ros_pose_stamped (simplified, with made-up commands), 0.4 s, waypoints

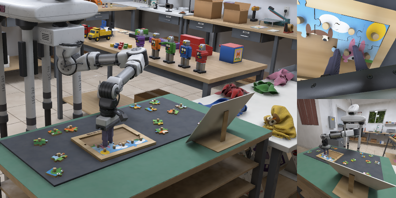R 702 -205 33, 0 0 -100, 22 -97 0, 28. Base. Camera 1732 -1289 750, -57 75 -33, 78 62 5
pose: {position: {x: 0.7023, y: -0.2055, z: 0.0330}, orientation: {x: -0.994, y: -0.112, z: 0.000, w: 0.000}}
gripper: {position: 0.0283}
base: {forward: 0.0000, left: 0.0000, turn_left: 0.000}

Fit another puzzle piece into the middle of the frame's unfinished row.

pose: {position: {x: 0.7008, y: -0.1907, z: 0.0620}, orientation: {x: -0.992, y: -0.123, z: 0.000, w: 0.000}}
gripper: {position: 0.0303}
